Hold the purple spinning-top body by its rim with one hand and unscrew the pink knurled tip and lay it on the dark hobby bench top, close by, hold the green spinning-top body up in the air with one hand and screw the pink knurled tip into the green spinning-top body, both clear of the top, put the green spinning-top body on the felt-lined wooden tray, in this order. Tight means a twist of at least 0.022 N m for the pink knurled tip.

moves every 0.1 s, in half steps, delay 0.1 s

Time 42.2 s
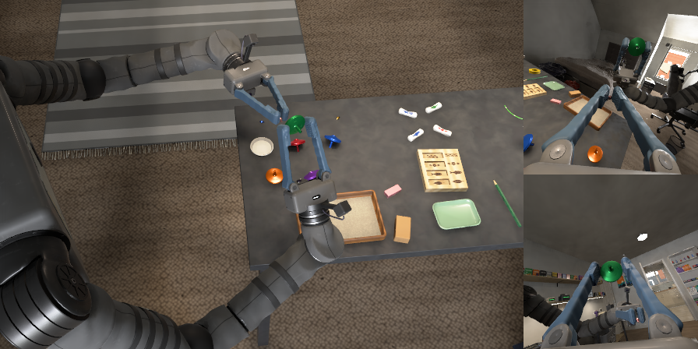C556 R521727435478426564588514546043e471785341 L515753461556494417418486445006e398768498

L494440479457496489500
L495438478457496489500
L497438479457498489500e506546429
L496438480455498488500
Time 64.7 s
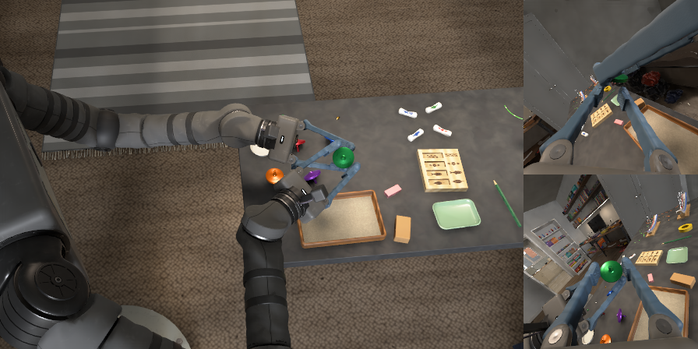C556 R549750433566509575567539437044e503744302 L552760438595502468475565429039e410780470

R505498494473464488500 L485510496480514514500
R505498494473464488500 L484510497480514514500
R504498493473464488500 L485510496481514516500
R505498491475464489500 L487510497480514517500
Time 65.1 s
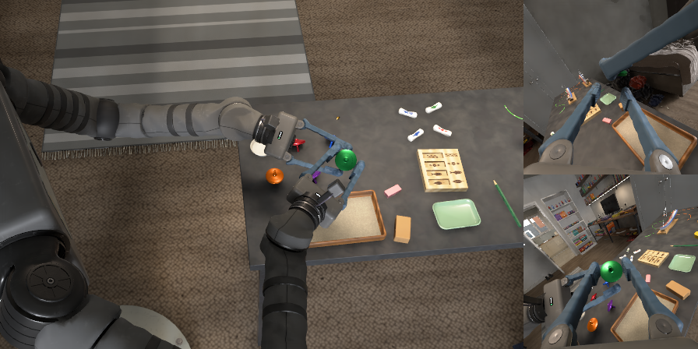C556 R549750432549517585582524448044e505731295 L549761437592506460463553424040e410777476

R505498491474464491500 L487510497479514516500
R504500493472464489500 L487508497480514514500
R505500494473464488500 L486510498480514514500
R506500492473466488500 L486510498480514514500
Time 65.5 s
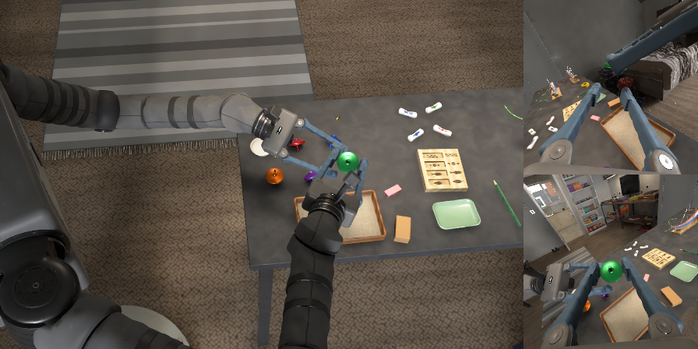C556 R550750431531528591593511464044e508714294 L547763437587509452453539421040e410775481

R505498491472466489500 L486508498480514514500
R505498491472468489500 L488506498481514513500
R505498491480478493500 L493504499487510510500
R505500494488488495500
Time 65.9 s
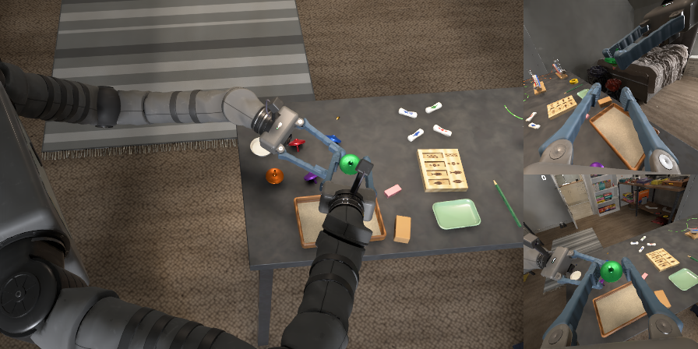C556 R551750430515540590599500483044e510692300 L545765437582510444443526422040e410773483

L498500499
hold
R499502502
hold
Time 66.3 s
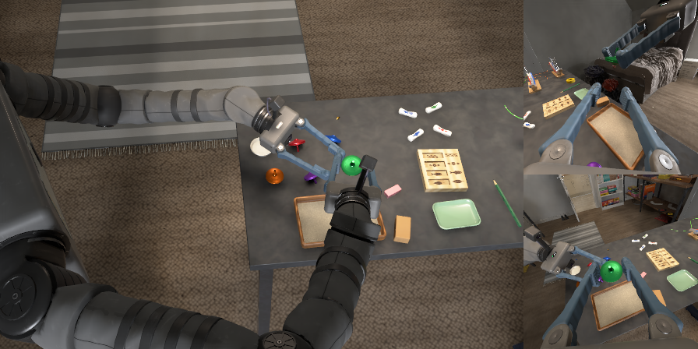C556 R551750429513543589599498486044e510685303 L545765436581510443442523422040e410773483

hold
hold
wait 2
R497526500486496501500 L466494521499498507503
R497552500473490501500 L432488542500496513507
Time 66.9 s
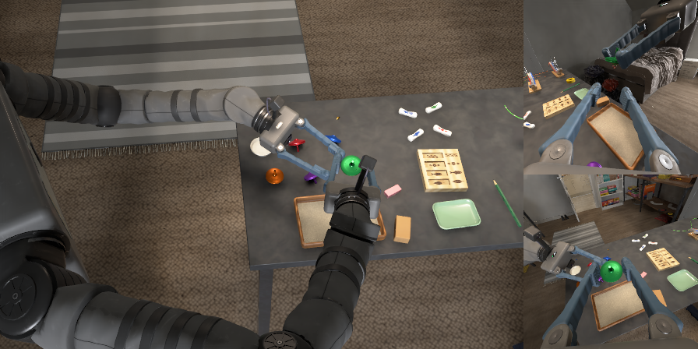C556 R551750430513543589599498486044e510686303 L545765436581510443442524422040e410773483

R497568503460488500500 L407484557499496517500
R500572500456488499500e502442599 L401482558496496517510
R501572498456488499500e503464592 L401482558496496517500
R501574498456486499500e505488583 L400480559496496517503
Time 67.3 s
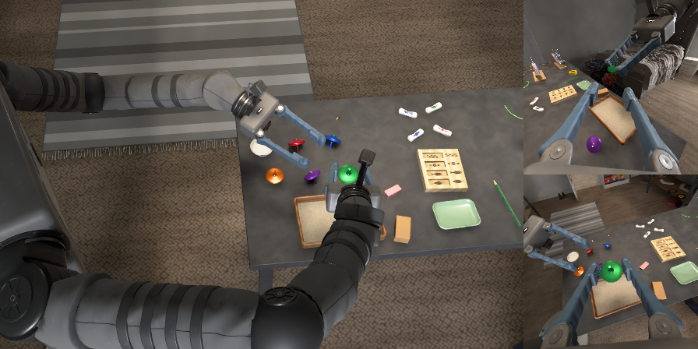C556 R550760430507559580600497493044e511677316 L531762445582517445442518420050e398771494

R501574498456486499500e505498583 L400482559497498519500
R501574498456488499500e504504585 L400480559497498519504
R501574496456488499500e504510588 L400482559497496519500
R503572497456488499500e502516591 L401482558496496517503e408464543
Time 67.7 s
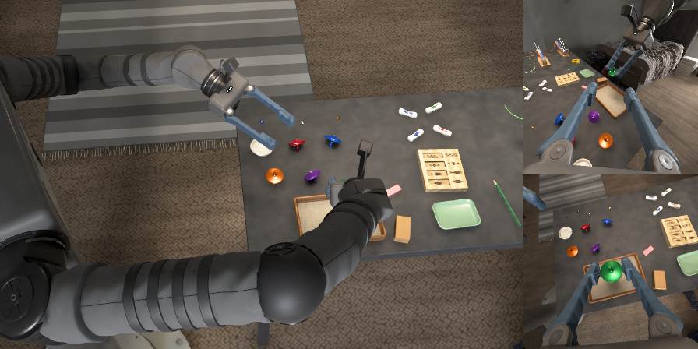C556 R551773430501578563600497503044e512676330 L514759456581525447443510418057e382767505

R500572497456488499500e499524594 L400482559496496517500
R501570498457488498500e498532592 L407482554496498517500
R498572499463488497500e499546578 L434486538
R500576500470490498500e502560562
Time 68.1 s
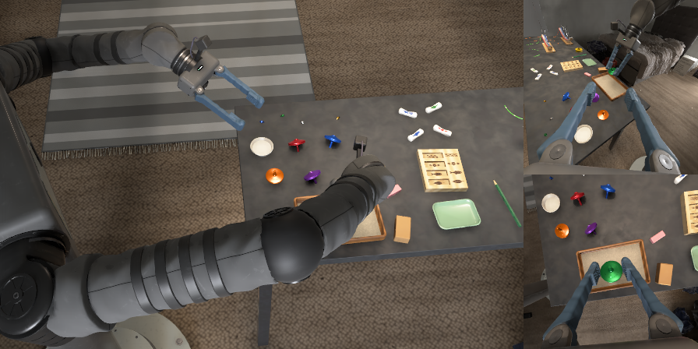C556 R551786429497592540599498511044e513680346 L496756466580532449445502416060e365760512

R501580498482494500500e507570535 L490498505
R500576500e511574512
R500562500e510560498
R500542500500500500520e507542495
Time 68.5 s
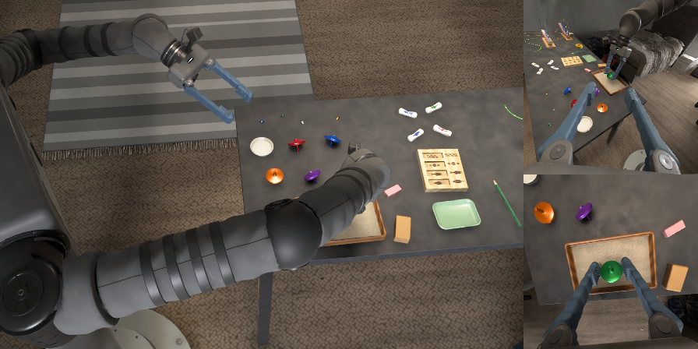C556 R551800429495596527599500516044e514692354 L492755468579534448445500416060e362757514

R501522498e504522495
Re501510496
hold
hold
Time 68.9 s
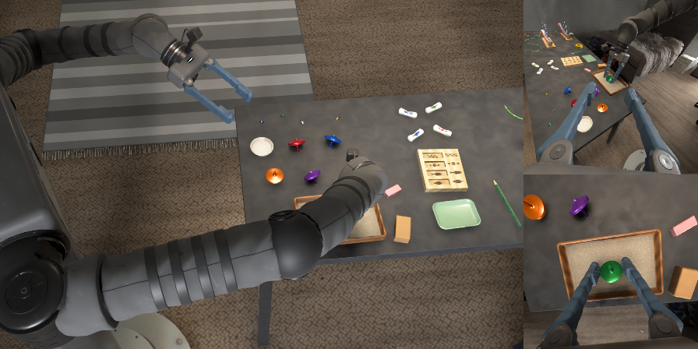C556 R551805429495596526599500516051e514698353 L492755468579534448445500416060e362757514

R499500502
hold
hold
hold
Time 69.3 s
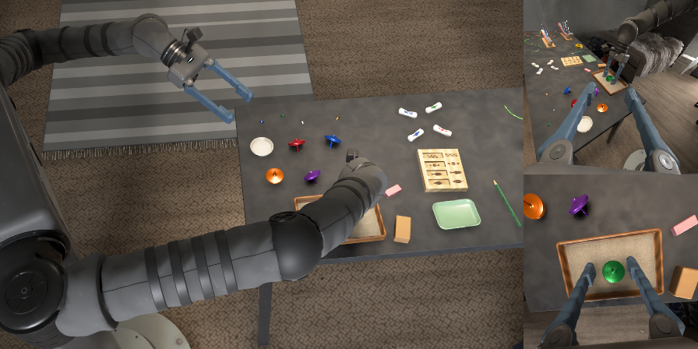C556 R551805429495596527599500516064e514698353 L492755468579534448445500416060e362757514

hold
R500498500
hold
hold
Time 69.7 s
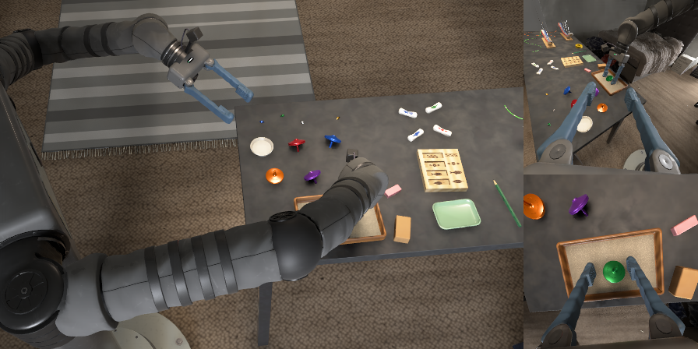C556 R551805429495596527599500516064e514698353 L492755468579534448445500416060e362757514

hold
R502468491503500500500e505486470
R503436484507500501500e509476440
R504420483517500501500e513482411
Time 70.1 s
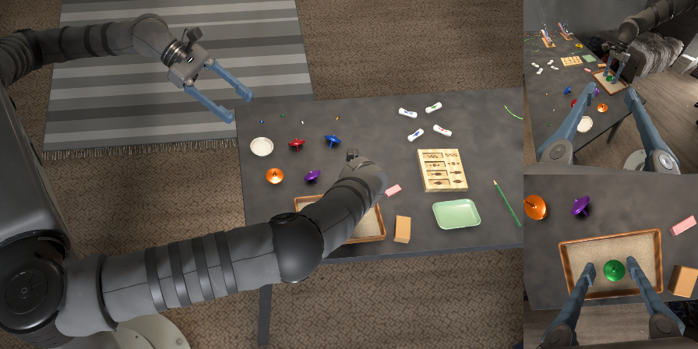C556 R551802428495596527599500516064e515697352 L492755468579534448445500416060e362757514

R503428487526500504500e512500400
R502440491533500507500e510522396
R502448494538500508500
R501450496540500508500
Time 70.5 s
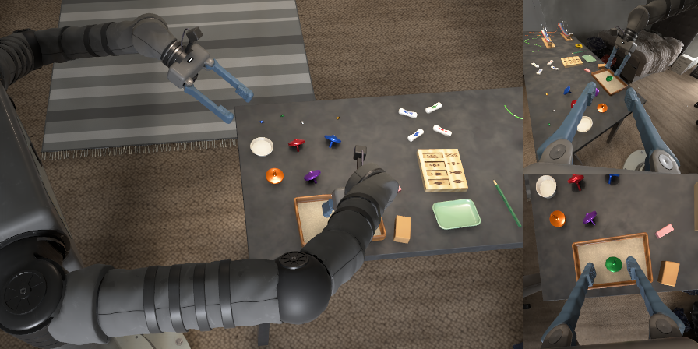C556 R551790426493591542599500516064e517696336 L492755468579534448445500417060e362757514

R501450496542500507500
R501450496542500507500
R501454496540500508500
R503468497529500506500
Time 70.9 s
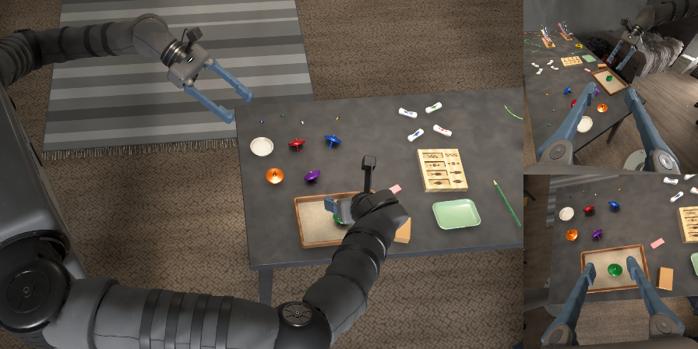C556 R551781425490577563599500516064e516702320 L492755468579534448445500417060e362757514

R501484498
hold
hold
hold
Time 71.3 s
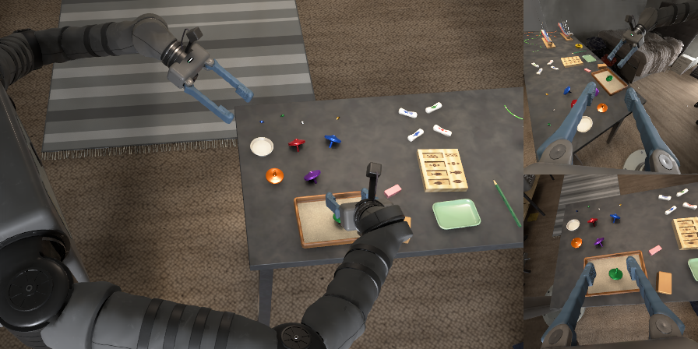C556 R552778425489571570599500516064e515706314 L492755468579534448445500416060e362757514

hold
hold
hold
hold
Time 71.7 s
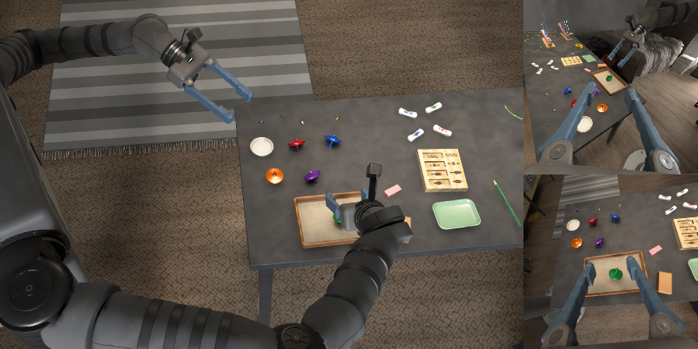C556 R552778425489571570599500516064e515706314 L492755468579534448445500416060e362757514

hold
hold
hold
hold
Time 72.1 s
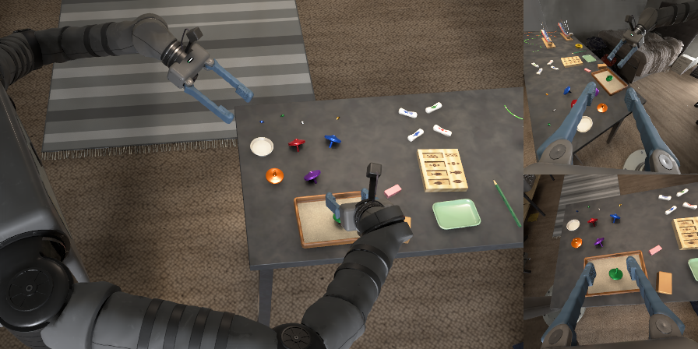C556 R552778425489571570599500516064e515706314 L492755468579534448445500416060e362757514

done
